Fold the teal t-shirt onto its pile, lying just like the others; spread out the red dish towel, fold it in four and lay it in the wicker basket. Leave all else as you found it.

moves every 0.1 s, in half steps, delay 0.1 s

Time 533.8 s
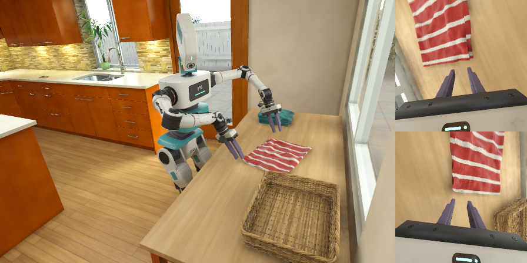C524 R548678545545588483557457429038e465598508 L624678620520589460437543564039e584594714

R500476500503506507500 L504474498505506506500
R500488500 L503488499502502504500
R500494500502502501503 L501496498
hold
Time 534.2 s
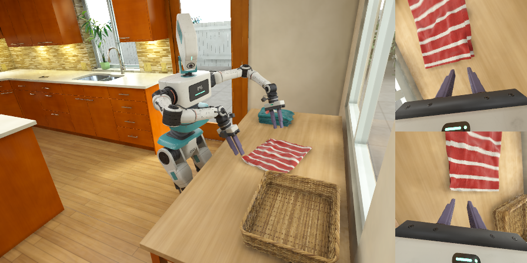C524 R548672545540590483555462426038e466595508 L625672620513591462438538569039e585592712

R501500498500500500500
hold
R500502500500500500503
hold
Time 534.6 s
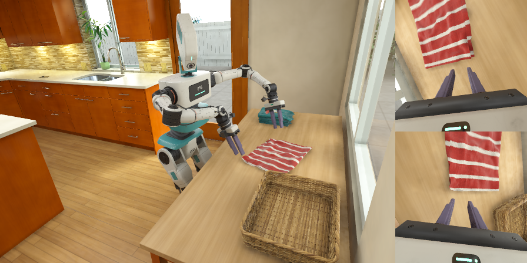C524 R548672545540590484555463425041e465595508 L625672620513591462438538568039e585592712

hold
hold
R499498504502504501500 L499498497503506499503
R500496507503508502503 L500496493504510498505
R501494513505514503500 L501492484506516495500
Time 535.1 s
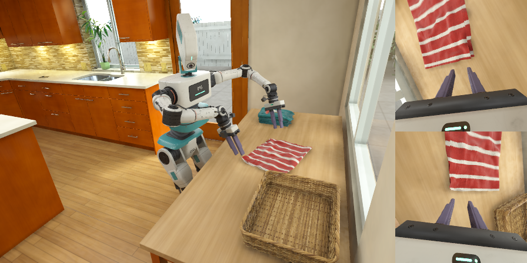C524 R548672545539591484554463424041e466595508 L625672620513592462439537570039e585592712

R499492516508520503506 L502492479507520493508
R501492520509524504500 L500492476510524492500
R502494526511526505503 L497492472511528491503e514482454
R504494529511526505500 L498492467512530489500e513480453
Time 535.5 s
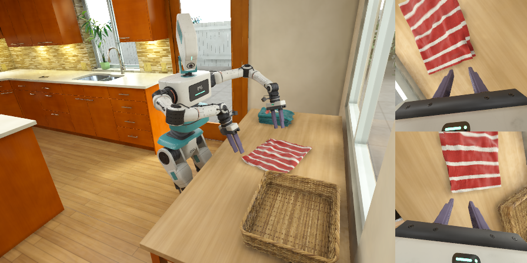C524 R548671549535592484544469416047e470594510 L625670616512593466452535580047e587591706

R504494529511526505503e532494514 L498494464512530489503e511490455
R506496531511526505500 L496496463513530492500
R508498532511528505503 L493498464513530492503
R509500533511528505500 L493498461512530489500
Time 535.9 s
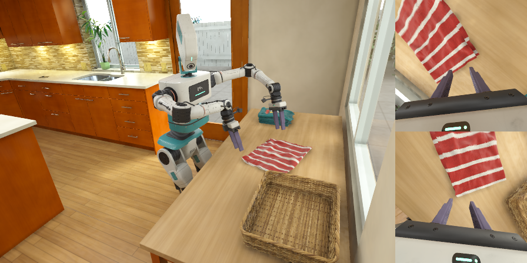C524 R549669555528595485527478406053e477594513 L624669609511595472474530592053e590588696

R512498532511526505503 L493498461512528489503
R514498533511526505500 L491498460511528491500
R514500533511528505503 L489498459511530491500
R514502536509528504500 L488500458510530492500
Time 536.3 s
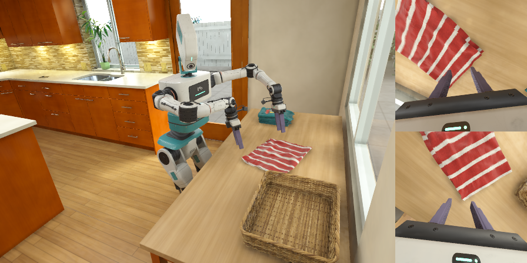C524 R551669562521597488507486401059e485595517 L622669600513597479497522598059e591587684

R517502536509530501500 L487502455509530494503
R520504538506532502500 L485506454509530494500
R521506541506532502505 L484508453506530495500
R521510543506532502500e540502534 L483510450505530496500
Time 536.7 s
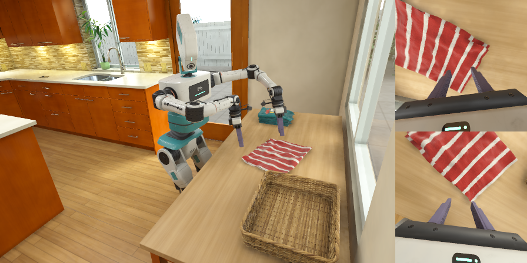C524 R555670570516598490484493401062e492597523 L620669590513598483521514597062e591587672

R523512545506532502500e541504540 L481512446506528495500
R526514547506532502500 L479516442506530495500e486504435
R525516548506532502504 L479518442508530496503e482506434
R527518552506532502500 L477520441508530496500
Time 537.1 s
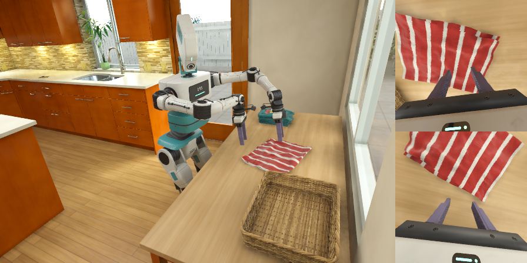C524 R560672580512599491461496408067e501599532 L616672578513598485542508590062e589589660

R527520552506532502500 L476522440505528496504
R525520548506528502500 L478520444505526496500
R521516543506524502503 L480518450505524496500
R516512533503520502500 L484514460502518497500
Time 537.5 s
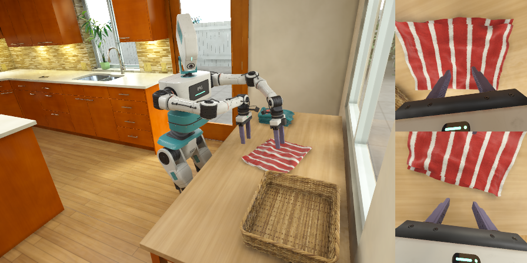C524 R566676591507599493440499420071e509603542 L611676566512598488561502579066e584593645

R513508523502514501500 L489510473501512498500
L496504488
R502502504 L498502496
L500500500
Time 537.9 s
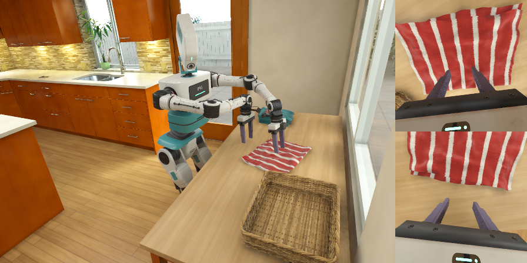C524 R568678597505600494432499427074e512605548 L608679559512599488569500573066e581596638

hold
hold
hold
B505500500
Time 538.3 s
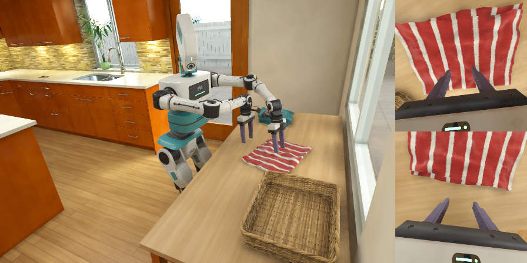C524 R568679597506600494432499427074e512605548 L608679559512599488569500573066e581596638

B517500500
B532500500
B542500499
B542500499
